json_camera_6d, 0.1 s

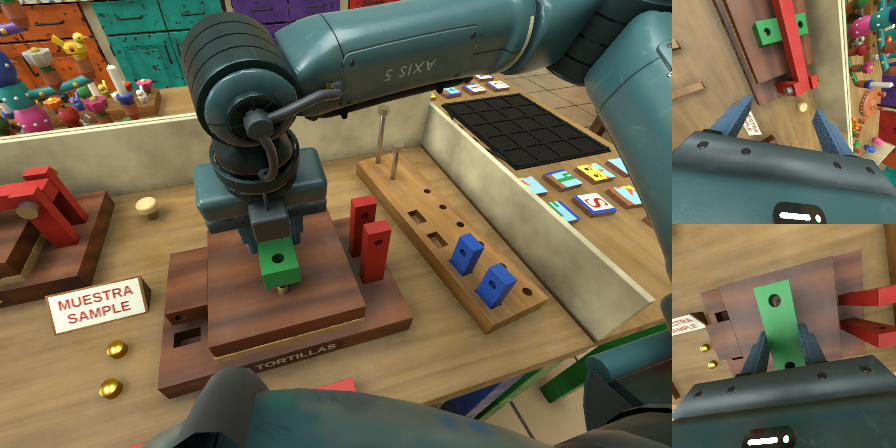R -74 16 379, -7 50 86, 96 -20 19, 39. L -405 -45 302, -23 27 94, 27 -91 32, 86. Base. Head -16 46. Camera 414, 0 -70 -71
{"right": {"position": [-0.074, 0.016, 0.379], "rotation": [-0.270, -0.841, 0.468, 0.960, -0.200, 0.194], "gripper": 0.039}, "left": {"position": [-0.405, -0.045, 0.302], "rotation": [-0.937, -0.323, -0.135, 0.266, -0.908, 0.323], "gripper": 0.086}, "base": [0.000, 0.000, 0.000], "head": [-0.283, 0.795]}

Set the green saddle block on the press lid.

{"right": {"position": [-0.075, 0.025, 0.384], "rotation": [-0.270, -0.841, 0.468, 0.960, -0.200, 0.194], "gripper": 0.029}, "left": {"position": [-0.405, -0.046, 0.302], "rotation": [-0.937, -0.323, -0.135, 0.267, -0.908, 0.323], "gripper": 0.086}, "base": [0.000, 0.000, 0.000], "head": [-0.282, 0.795]}
